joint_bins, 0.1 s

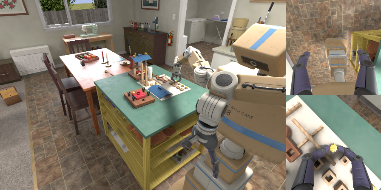R joints 73 128 -137 61 -30 6 -96, -276 -798 33, -35 -35 -87, -71 71 0, 18, tips 0 -17 146, 0 18 147. L joints 135 -12 -121 68 -70 54 -103, 407 41 264, 0 0 -100, 0 -100 0, 126, tips 0 75 146, 0 -74 147. Torso joints 484. Base. Camera 764 242 768, -44 -72 -53, -85 53 -2

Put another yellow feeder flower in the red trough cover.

125 129 131 130 128 128 128 2 128 130 128 128 125 127 128 128 128 128 128 128 128 255 128 128 128 128 128 128 128 128 128 128
